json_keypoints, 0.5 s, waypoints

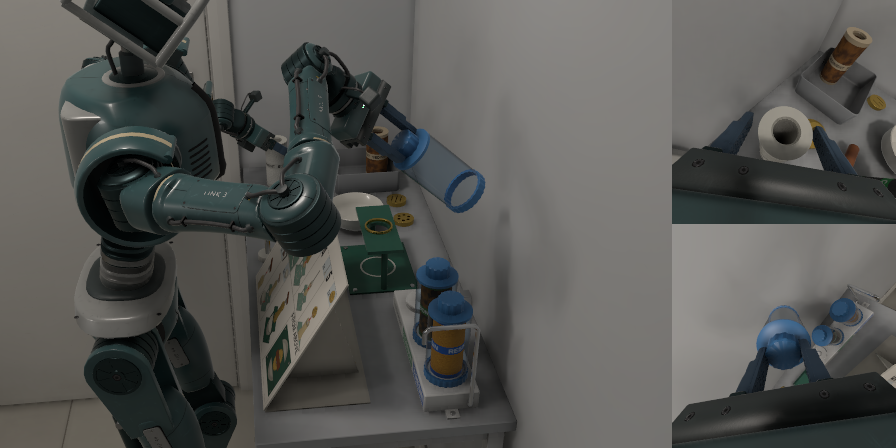R 463 -109 468, 73 11 -67, -44 -69 -58, 43. L 261 641 103, 65 41 -65, 53 -85 0, 82. Base. Camera 267 -1341 1070, 6 85 -52, 100 -8 -1
{"right": {"points": [375.7, -122.1, 548.9, 477.0, -87.6, 486.2, 449.5, -130.6, 449.6]}, "left": {"points": [183.2, 591.8, 180.0, 288.2, 597.3, 102.7, 233.5, 683.8, 102.3]}, "base": [0.0, 0.0, 0.000]}

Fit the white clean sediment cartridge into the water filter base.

{"right": {"points": [375.3, -122.2, 549.2, 474.5, -91.4, 483.8, 451.9, -127.1, 453.4]}, "left": {"points": [188.8, 595.5, 168.3, 293.4, 600.8, 90.5, 238.9, 687.5, 90.6]}, "base": [-0.7, -0.1, 0.000]}
